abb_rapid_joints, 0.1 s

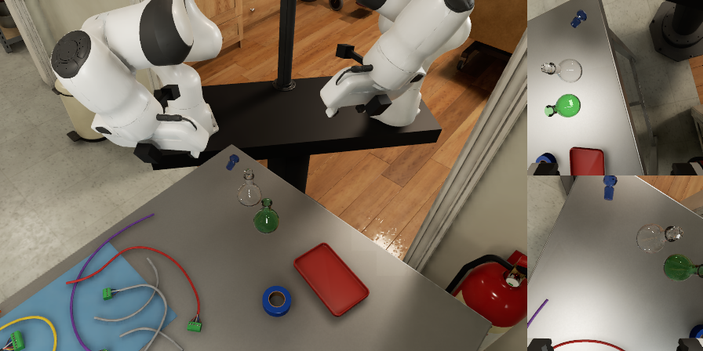R joints -4 -10 -4 127 18 78 11, 502 -360 221, -20 35 -92, 44 87 23, 80. L joints 30 -3 3 116 28 68 43, 477 0 267, -21 -38 -90, -38 88 -28, 72. Camera 1081 -265 769, -66 10 -74, 14 99 1
T_ROB_R: MoveAbsJ [-3.9,-10.1,-3.7,127.5,18.3,78.1,10.9], vmax, fine, tool0;
T_ROB_R: g_MoveTo 80.0;
T_ROB_L: MoveAbsJ [30.4,-2.8,2.7,115.8,27.8,67.6,42.7], vmax, fine, tool0;
T_ROB_L: g_MoveTo 71.9;

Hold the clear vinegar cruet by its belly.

T_ROB_R: MoveAbsJ [-4.3,-8.3,-4.6,129.0,24.3,78.5,14.1], vmax, fine, tool0;
T_ROB_L: MoveAbsJ [30.3,-1.7,2.3,118.3,36.8,64.5,42.5], vmax, fine, tool0;
T_ROB_L: g_MoveTo 68.0;
